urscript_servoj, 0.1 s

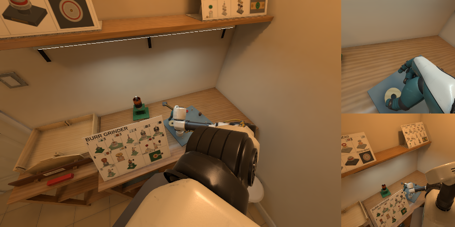R joints -27 50 103 1 -58 118, 351 -533 115, 39 8 -92, 19 -98 0, 48, tips 15 4 124, 15 90 126, 6 43 75, -10 40 66, -21 40 59. Torso joints 442. Base. Head -55 49. Camera 35 -70 772, 38 -54 -75, -82 -58 0
servoj([-0.4770, 0.8778, 1.8057, 0.0091, -1.0058, 2.0631])
rq_move(127)
set_thumb([0.015, 0.004, 0.124])
set_index([0.015, 0.090, 0.126])
set_middle([0.006, 0.043, 0.075])
set_ring([-0.010, 0.040, 0.066])
set_little([-0.021, 0.040, 0.059])
set_torso([0.442])
set_base([0.000, 0.000, 0.0000])
set_head([-0.9554, 0.8468])

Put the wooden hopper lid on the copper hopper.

servoj([-0.4576, 0.7530, 1.7012, -0.0980, -0.8895, 2.0262])
set_thumb([0.015, 0.003, 0.124])
set_index([0.015, 0.091, 0.126])
set_middle([0.006, 0.044, 0.074])
set_ring([-0.010, 0.041, 0.066])
set_base([0.000, 0.000, -0.0001])
